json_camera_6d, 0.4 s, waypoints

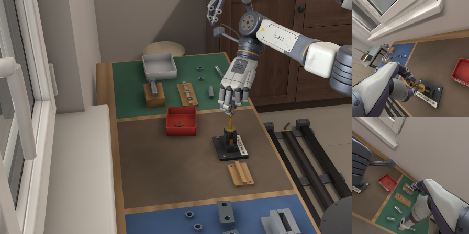R 166 -285 1524, 3 85 53, -99 10 -10, 96, tips 15 -12 123, 21 106 124, 4 106 125, -13 107 122, -28 104 102. L 149 -26 1404, 3 84 54, 52 -47 71, 15, tips 16 -32 124, 24 -62 125, 7 -62 125, -10 -42 58, -22 -41 53. Camera 867, -3 -85 -53
{"right": {"position": [0.166, -0.285, 1.524], "rotation": [0.140, 0.524, -0.840, -0.990, 0.100, -0.102], "gripper": 0.096, "thumb": [0.015, -0.012, 0.123], "index": [0.021, 0.106, 0.124], "middle": [0.004, 0.106, 0.125], "ring": [-0.013, 0.107, 0.122], "little": [-0.028, 0.104, 0.102]}, "left": {"position": [0.149, -0.026, 1.404], "rotation": [-0.854, -0.259, 0.452, 0.520, -0.470, 0.713], "gripper": 0.015, "thumb": [0.016, -0.032, 0.124], "index": [0.024, -0.062, 0.125], "middle": [0.007, -0.062, 0.125], "ring": [-0.010, -0.042, 0.058], "little": [-0.022, -0.041, 0.053]}}

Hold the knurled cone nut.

{"right": {"position": [0.166, -0.285, 1.524], "rotation": [0.139, 0.523, -0.841, -0.990, 0.099, -0.103], "gripper": 0.096, "thumb": [0.015, -0.012, 0.123], "index": [0.021, 0.106, 0.124], "middle": [0.004, 0.106, 0.125], "ring": [-0.013, 0.107, 0.122], "little": [-0.028, 0.104, 0.102]}, "left": {"position": [0.150, -0.027, 1.404], "rotation": [-0.993, -0.037, 0.112, 0.115, -0.531, 0.840], "gripper": 0.005, "thumb": [0.015, -0.036, 0.124], "index": [0.024, -0.056, 0.125], "middle": [0.007, -0.055, 0.125], "ring": [-0.010, -0.040, 0.067], "little": [-0.021, -0.040, 0.060]}}
